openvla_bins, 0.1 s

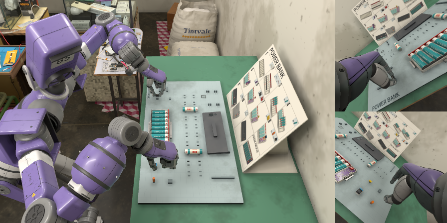R -12 171 989, 1 73 68, 98 -12 12, 25, tips 15 19 124, 15 74 125, 6 43 74, -10 40 66. L -45 -77 1358, 0 73 68, -100 -1 1, 2, tips 15 -34 124, 16 -58 126, 7 -44 68, -10 -40 60. Base. Camera 911, -1 -73 -68

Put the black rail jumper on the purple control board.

128 128 128 128 128 128 66 128 128 128 128 128 128 128 128 128 128 128 128 127 129 116 128 137 136 1 128 128 128 128 128 128 128 128 128 128 128 128 128 128 128
